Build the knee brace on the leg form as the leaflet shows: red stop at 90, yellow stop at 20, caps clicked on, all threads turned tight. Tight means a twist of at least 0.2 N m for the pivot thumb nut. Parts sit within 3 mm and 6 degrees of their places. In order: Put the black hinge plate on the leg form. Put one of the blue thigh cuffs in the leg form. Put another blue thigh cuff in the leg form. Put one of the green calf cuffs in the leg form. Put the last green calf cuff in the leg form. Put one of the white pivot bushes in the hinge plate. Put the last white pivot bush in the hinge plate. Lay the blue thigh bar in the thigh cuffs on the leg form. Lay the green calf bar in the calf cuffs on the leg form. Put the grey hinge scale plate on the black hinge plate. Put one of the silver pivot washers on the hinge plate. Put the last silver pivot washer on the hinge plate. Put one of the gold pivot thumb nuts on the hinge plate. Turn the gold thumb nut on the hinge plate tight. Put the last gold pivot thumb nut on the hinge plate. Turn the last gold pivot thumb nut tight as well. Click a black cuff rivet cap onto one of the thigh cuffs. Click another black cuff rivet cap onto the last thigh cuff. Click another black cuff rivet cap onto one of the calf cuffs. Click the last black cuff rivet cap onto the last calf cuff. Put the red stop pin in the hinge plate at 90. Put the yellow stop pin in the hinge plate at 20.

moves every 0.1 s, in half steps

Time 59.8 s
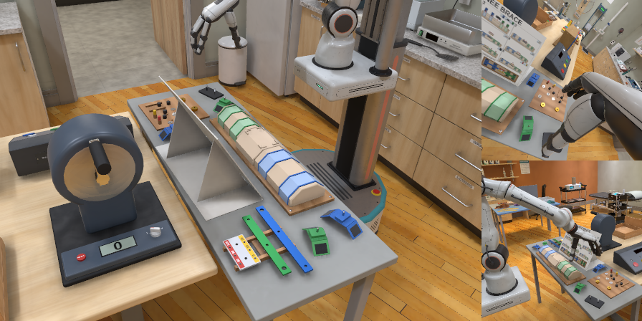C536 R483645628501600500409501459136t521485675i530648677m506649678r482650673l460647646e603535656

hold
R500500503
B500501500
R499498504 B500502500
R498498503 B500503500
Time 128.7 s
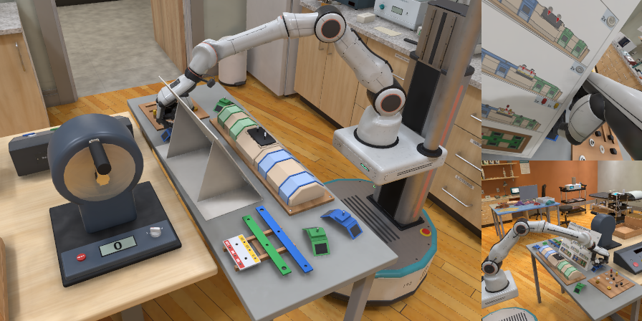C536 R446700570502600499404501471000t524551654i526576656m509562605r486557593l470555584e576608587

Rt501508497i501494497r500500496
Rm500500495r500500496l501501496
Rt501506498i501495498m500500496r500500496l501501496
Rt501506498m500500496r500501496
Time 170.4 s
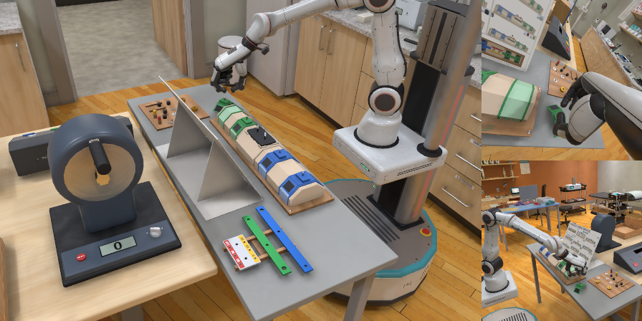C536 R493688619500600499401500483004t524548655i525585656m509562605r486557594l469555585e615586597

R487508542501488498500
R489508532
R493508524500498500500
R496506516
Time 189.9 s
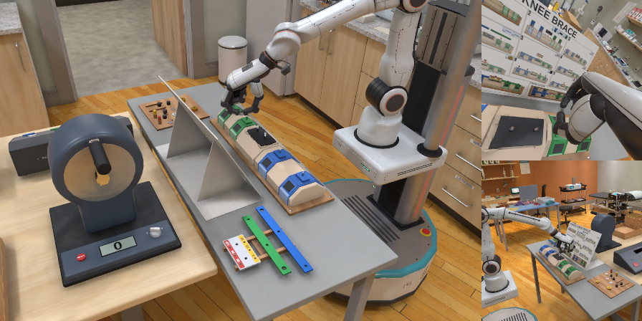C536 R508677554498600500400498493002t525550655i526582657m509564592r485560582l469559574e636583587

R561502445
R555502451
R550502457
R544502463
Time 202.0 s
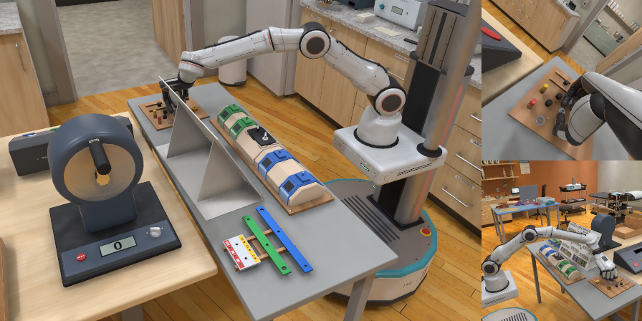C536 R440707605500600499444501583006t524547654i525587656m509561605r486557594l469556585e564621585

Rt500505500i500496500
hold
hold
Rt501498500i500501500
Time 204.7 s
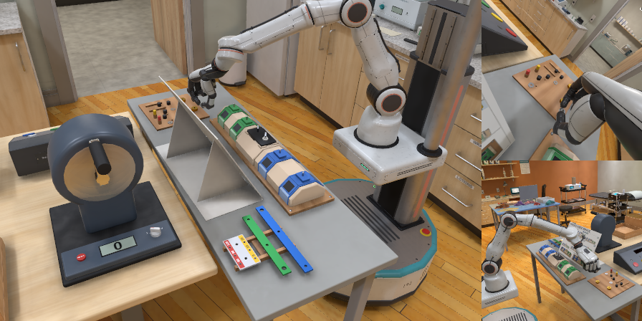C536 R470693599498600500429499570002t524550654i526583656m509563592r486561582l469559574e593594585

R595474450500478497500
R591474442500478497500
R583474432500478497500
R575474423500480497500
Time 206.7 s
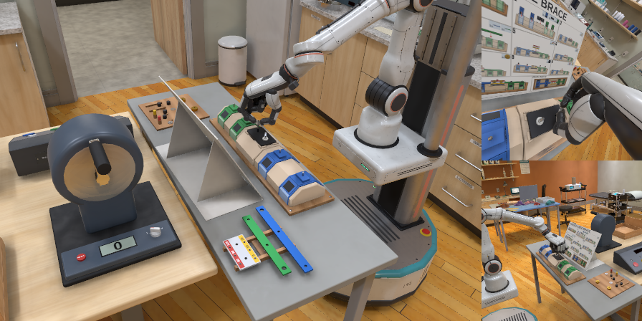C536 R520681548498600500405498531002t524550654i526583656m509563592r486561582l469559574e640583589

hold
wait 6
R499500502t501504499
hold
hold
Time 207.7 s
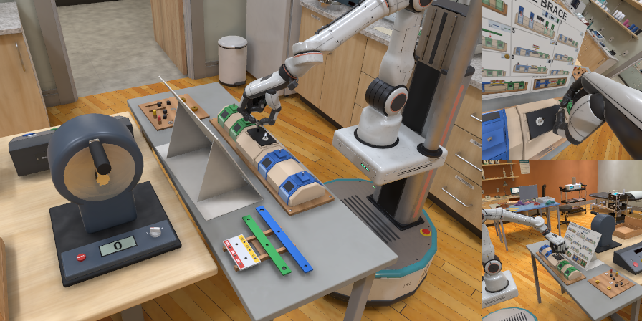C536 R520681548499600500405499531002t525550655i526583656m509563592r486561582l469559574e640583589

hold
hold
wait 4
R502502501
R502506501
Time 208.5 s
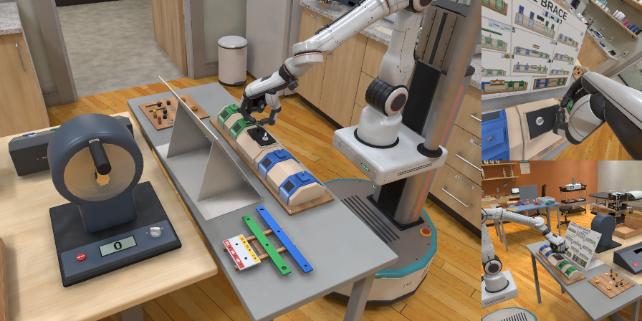C536 R520681549499600500405499531002t525550655i526583656m509563592r486561582l469559574e640583589

R502506501
R502506501
R502506501
R499508502
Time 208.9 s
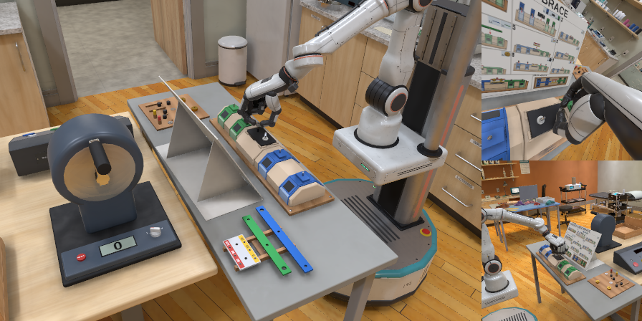C536 R520683549499600499405499531002t525550655i526583656m509563592r486561582l469559574e640583589

hold
hold
R502498501
hold
hold
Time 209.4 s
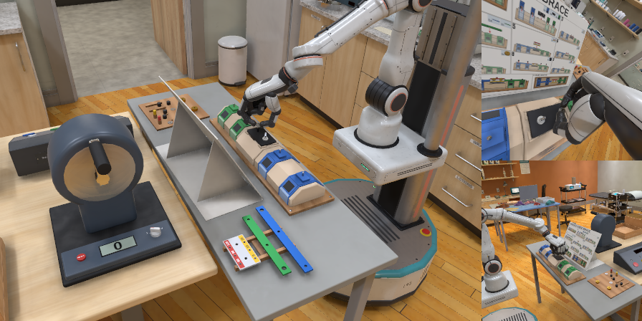C536 R520684549499600500405499531002t525550655i526583656m509563592r486561582l469559574e639583589

hold
R502508501498500499500
R502518501
R500522503498500499500
R499518502498500499500
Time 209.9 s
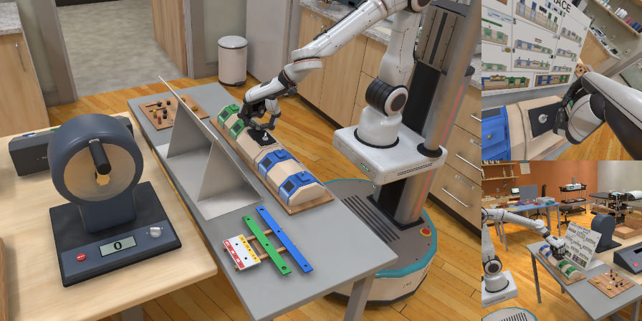C536 R520687549500600499405500531002t525550655i526583656m509563592r486561582l469559574e638583588

R499512502498500499500
R502508501t501503498i500498499
R502504501t500501500i500499500
Rt500499500i500501500
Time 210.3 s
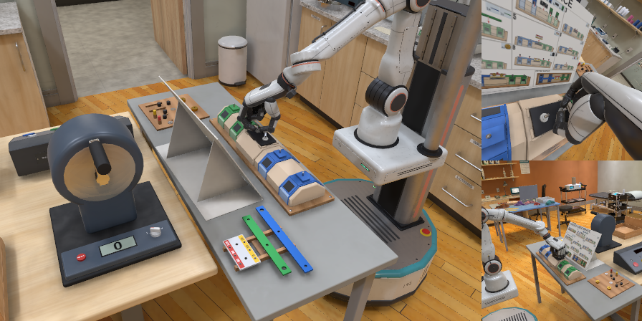C536 R520689549500600498405501531002t525550655i525584656m509563592r486561582l469559574e637583588

Rt500498500
Rt500497500i500503500
Rm500499506r500497504l501498503
Rm500500508r500497505l501497505
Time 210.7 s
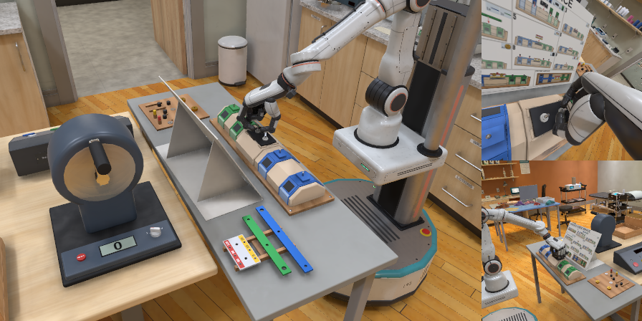C536 R520689549500600498405501531005t525548655i525586656m509563592r486560582l469559574e637583588

Rm500500509r500499504l500499503
Rm500500507r500500503l500499502
Rr500500503l500500502
Rm500500503l500500502
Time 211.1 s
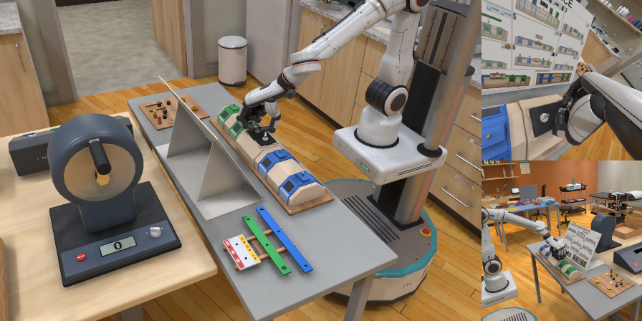C536 R520689549500600498405501531006t525547655i525587656m509562604r486558588l469556580e637583588

Rr500500503l501500502
R502484501r500500503l501500502
R502470501r500500503l501500502
R499462502t499500500r500500503l500500503
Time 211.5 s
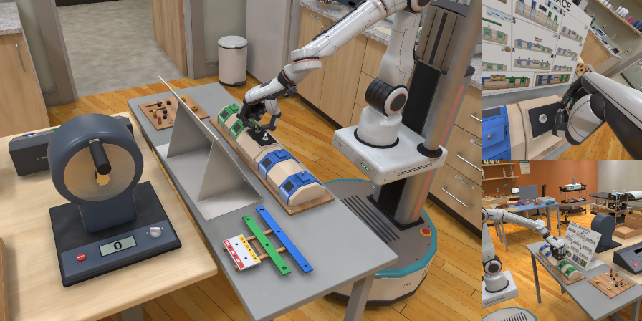C536 R520686549500600498405501531006t525547655i525587656m509562605r486558592l470556582e639583588

R499464502r500499502
R502468501
R502472501
R500476500
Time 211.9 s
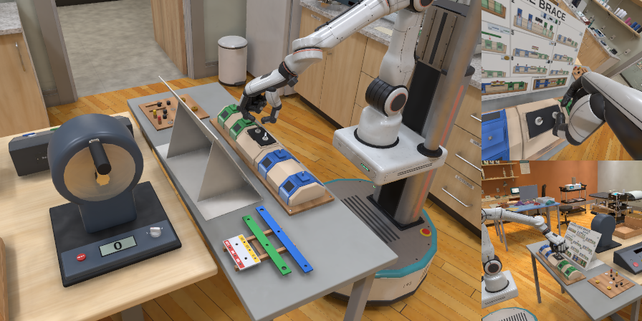C536 R520679549500600498405501531006t524547655i525587656m509562605r486557594l469556584e641583590

R500482500
R500490500
hold
hold
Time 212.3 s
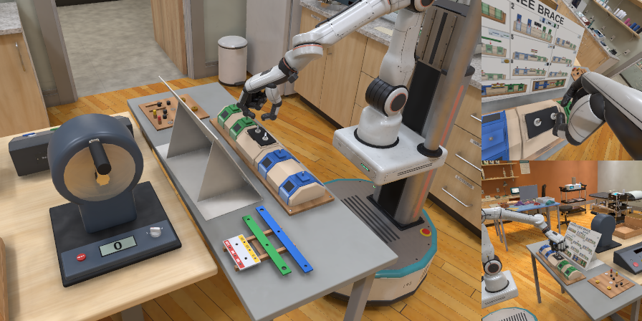C536 R520677549500600498405501531006t524547655i525587656m509562605r486557594l469556585e641583590

hold
Rt500498501i499502503m500500501
Rt500489511i498515514m499501516
R500498503t499468521i498535521m497513544
Rt499452519i503549515m496559565
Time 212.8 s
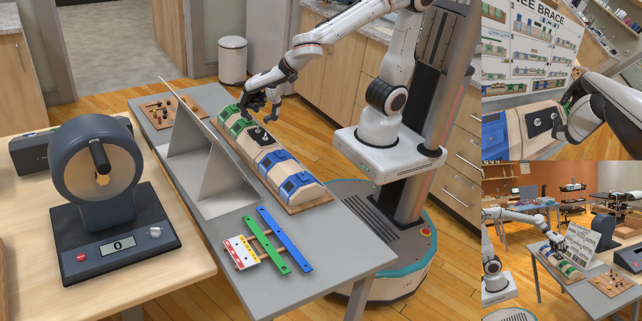C536 R520677549500600498405501531031t524532668i523606673m508563628r486557594l469556585e641583590

Rt500456508i509537505m500576550
Rt499473500i508518500
Rt498488498i506507500m504529502
Rt498494499i503505499m502515500
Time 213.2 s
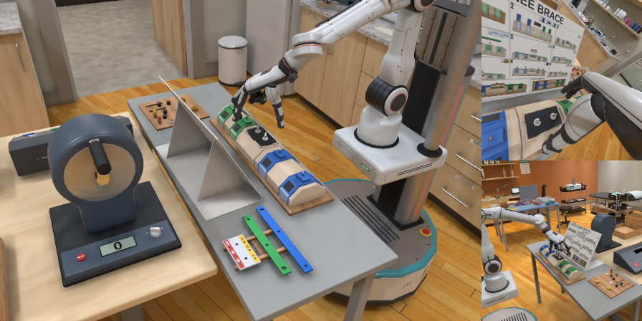C536 R520677549500600498405501531134t522487676i532645678m508640678r486557594l469556585e642583590

hold
Rm500504500
hold
R501496498t500507502i500495501m500497500
R503482490t500513502i500490501m500491500
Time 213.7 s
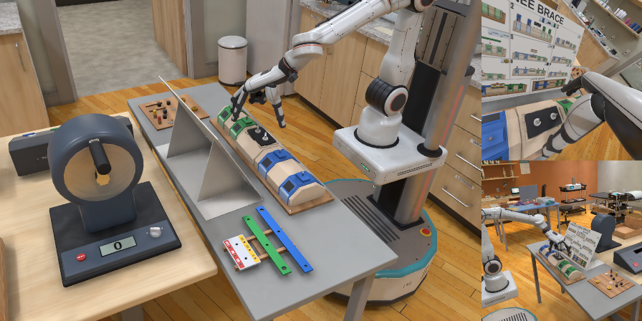C536 R520676549500600498405501531136t521486676i534646678m509649678r486557594l469556585e642583590

R504470478t500515501i500487500m500489500
R508470454500494500500t500510500i500489500m500489500
R510480428500488500500t500508499i500489500m500488500
R514490409501482498500t500510500i500488500m500488500
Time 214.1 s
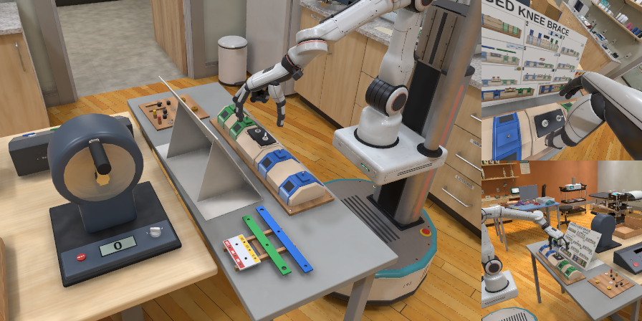C536 R521671541500600498404500528111t521501677i534632678m509635678r486557594l469556585e640583590

R515496400500478497500t500511500i500489500m500488500
R516500396498476499500t500511500i500489500m500488500
R515500393497476500500t500509500i500488500m500488500
R515502393497476500500t500509500i500488500m500488500
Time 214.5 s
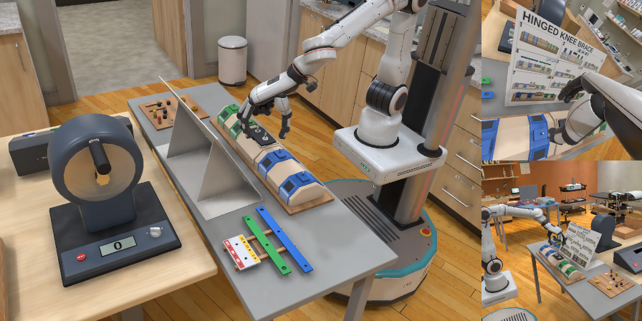C536 R524670519501600500401501513081t521515677i534616678m509619678r486557594l469556585e634583585

R515504393497476498500t500509500i500488500m500488500
R517506394497476498500t500509500i500488500m500487500
R515508393497476500500t500509500i500487500m500487500
R515512397497476500500t500510500i500494500m500487500
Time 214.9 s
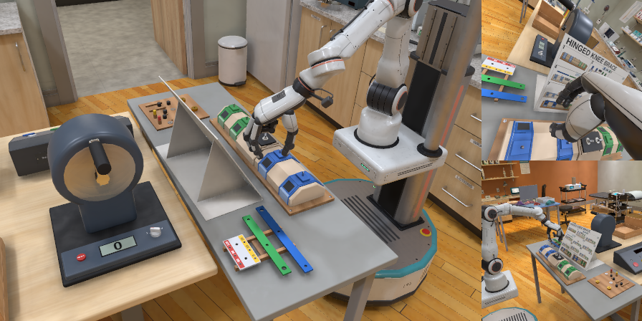C536 R528672493501600500400501493050t521528677i534598678m509600678r486557594l469556585e627584576

R515516397497476500500t500511500i500494500m500494500
R515516397497476500500t500502500i500498500
R514518402497478500500t500503499i500495499m500497499r500500498l501500499
R512518408496478499500t500502500i500499500m500498500r499500500l501500500
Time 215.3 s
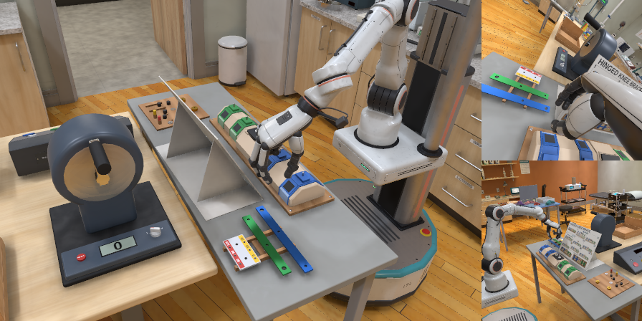C536 R531676470501600501403501476036t521535677i534592678m509593678r486557593l470556584e620587564

R510518414496480499500t500505500m500499500
R510520424497482500500t500501500r500500501
R511526434496484502500t500504499i500498499m500498499r500500499l500500499
R508530447496486502500t500502500i500500499m500500499r500501500l500499500
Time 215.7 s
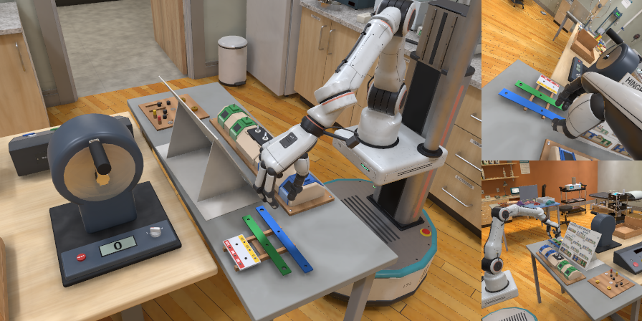C536 R534681452501600501407502462031t522539676i534591678m509591678r486557594l470556584e616592554

R505532459497488500500i500501500m500501500
R501536474497490500500r500500501l500500501
R499536487497492500500
R501530498
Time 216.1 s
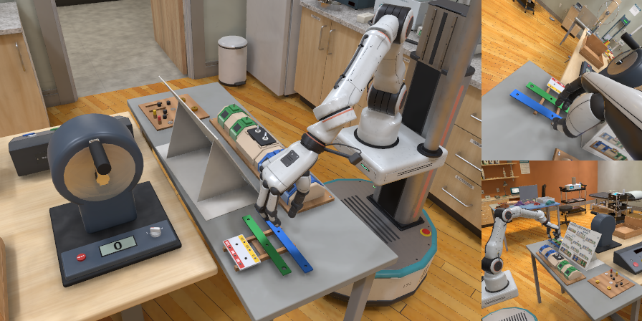C536 R534689446501600501411501455030t522541677i534592678m509592678r486557594l469555585e613595549

R500522503
R500514503
R500508503
hold
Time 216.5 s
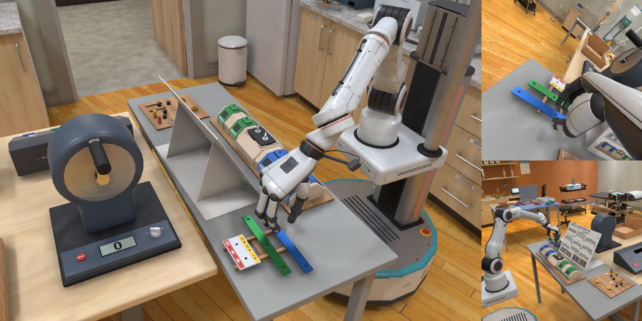C536 R534693445501600500411501455030t522541677i534592678m509592678r486557594l469555585e613595549

hold
hold
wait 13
R502508494
R500520486
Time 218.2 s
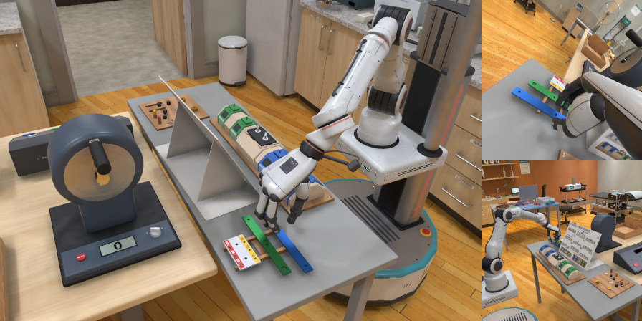C536 R534694445501600500411501455030t522541677i534592678m509592678r486557594l469555585e613596548

R500526486
R501526491
R501520496
R500516500
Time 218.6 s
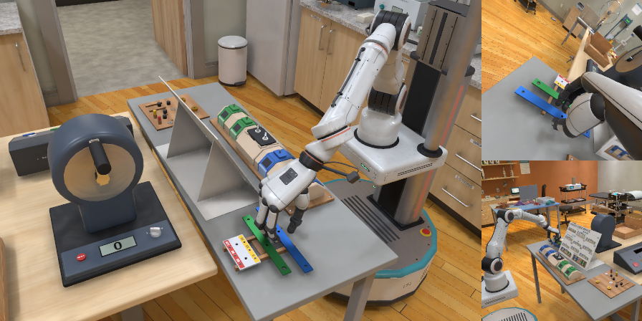C536 R534700442501600500411501455030t522541677i534592678m509592678r486557594l469555585e611598545

R500510503
R500506503
R502504501
hold
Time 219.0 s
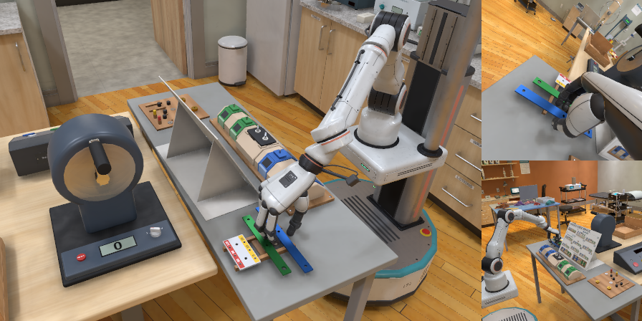C536 R534701442501600500411501455030t522541677i534592678m509591677r486557594l469555585e611599544

Rm500501501
hold
Rt500503500i500497500m500499501
Rt500505500i500495500m500496501
Rt499505500i500495500m500496500
